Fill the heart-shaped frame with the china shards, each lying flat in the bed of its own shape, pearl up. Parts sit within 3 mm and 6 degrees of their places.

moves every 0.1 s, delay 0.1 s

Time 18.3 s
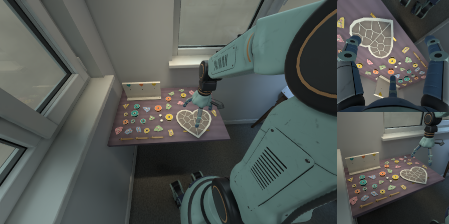C552 R540622342500600500406500466142t500418647i571541647m429541647e543509272

hold
R500503500
R500509499e500509500
R500516499e500518498
R501522499e500523499
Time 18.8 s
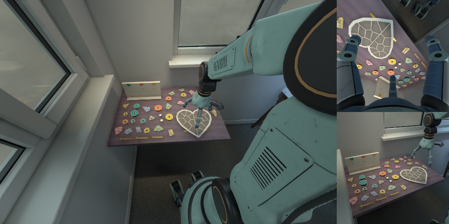C552 R540623342500600499406500466142t500418647i571541647m429541647e543508272

R500525500e499523503
R500523501e499521502
R500521501e500520501
R500519500e500520500
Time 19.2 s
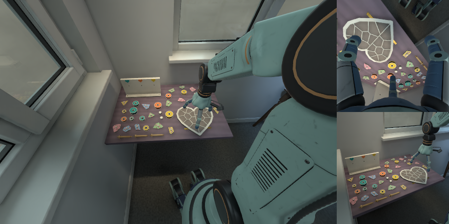C552 R540624342500600499406500466142t500418647i571541647m429541647e543508272

R500519500e499520500
R499521501e499520501
R499521501e499520501
R500516500e499519498
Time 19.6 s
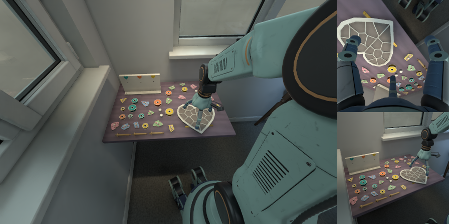C552 R540625341500600500406500466142t500418647i571541647m429541647e543510272

R501509499e500515495
hold
R500500500
hold
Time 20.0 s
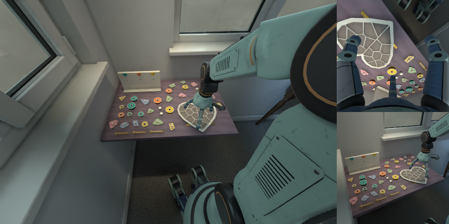C552 R541622340500600500406500466142t500418647i571541647m429541647e543509270

hold
hold
B502502500
B508508500
B517516500
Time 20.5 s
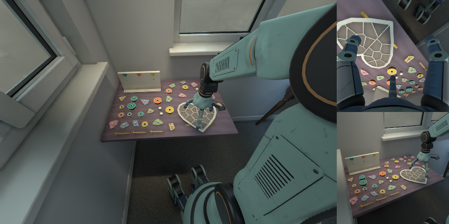C552 R541623340500600500406500466142t500418647i571541647m429541647e543509270

B526523500
B531528500
B534530500
B533530499
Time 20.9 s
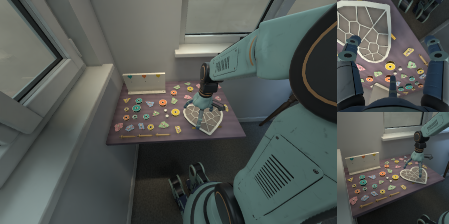C552 R541623340500600500406500466142t500418647i571541647m429541647e543509270

B530527499
B524522500
B515514500
B506506500
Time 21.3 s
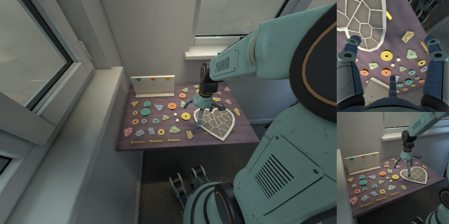C552 R541623340501600499406500467142t500418647i571541647m429541647e543509270

hold
hold
hold
hold
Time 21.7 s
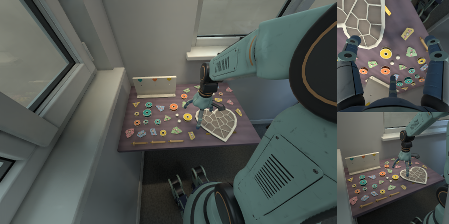C552 R541623340500600500406500466142t500418647i571541647m429541647e543509270

hold
hold
R498503508t500511500i491495500m509495500
R497506517500502500500t500512500i490494500m510494500
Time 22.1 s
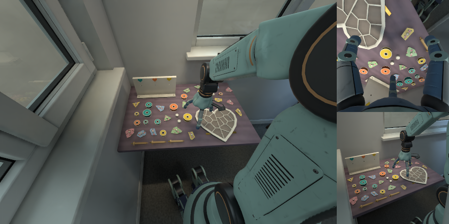C552 R541623342500600500406500467142t500421647i569540647m431540647e543510271

R496508522500508500500t500511500i491495500m509495500
R495508524500515500500t500507499i491495499m509495499
R495509525500520500500t500506500i491495500m509495500
R495509525501522500500t500505500i491495500m509495500
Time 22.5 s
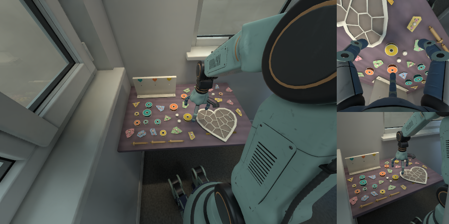C552 R539626350500600499402500482116t500433647i557533647m443533647e543512279

R495509525501525500500t500506500i490494500m510494500
R495508524500526500500t500507500i490494500m510494500
R495509525500527500500t500508500i490494500m510494500
R495509525501528500500t500508500i490494500m510494500
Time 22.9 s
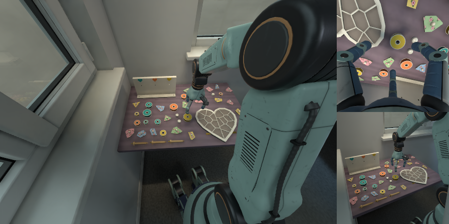C552 R537630361501600499402501519093t500441647i545526647m455526647e541517289

R495509525501528500500t500508500i490494500m510494500
R495508525501528501500t500508500i490494500m511494500
R495508525501527501500t500508500i489494500m511494500
R495509525501525500500t500511500i489494500m511494500
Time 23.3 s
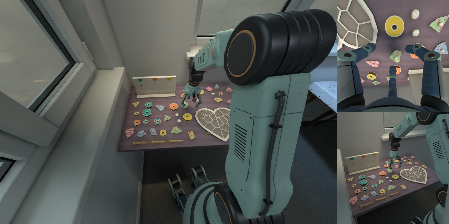C552 R535634372500600499419500558068t500451647i534519647m466519647e540523299

R495510524500523500500t500512500i489494500m511494500
R495510524500520500500t500512500i489494500m511494500
R496511522501514500500t500513500i489494500m511494500
R496511518501509500500t500513500i495497500m505497500
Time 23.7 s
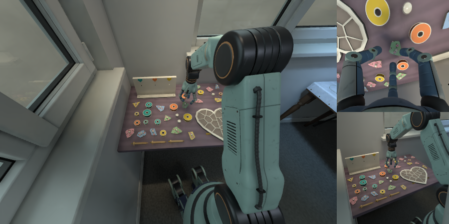C552 R533639384500600500443501582036t500467647i519511647m481511647e539531309

R498509510t500513499i495497499m505497499
R499506503t500507500
R500503500t500506497i488493495m512493495
Rt500504500i499499500m501499500
